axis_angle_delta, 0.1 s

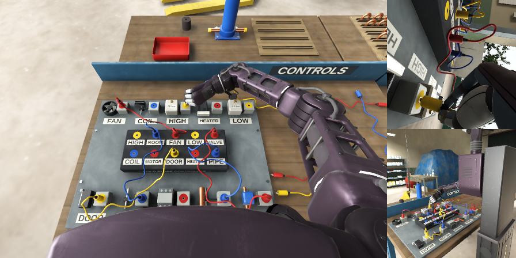R 520 24 84, 38 73 -57, -84 53 11, 0, tips 13 28 104, 14 44 104, 5 37 59, -9 33 53, -18 33 48. Base. Head 0 62. Camera 115 -2 610, 47 0 -88, 0 -100 0

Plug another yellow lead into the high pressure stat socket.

position: -0.1 0.1 -0.1; thumb: 0.0 0.2 -0.1; index: 0.0 -0.2 0.0; middle: 0.0 0.0 -0.2; ring: 0.0 0.0 -0.2; little: 0.1 0.0 -0.2
head: 0.1 -0.1
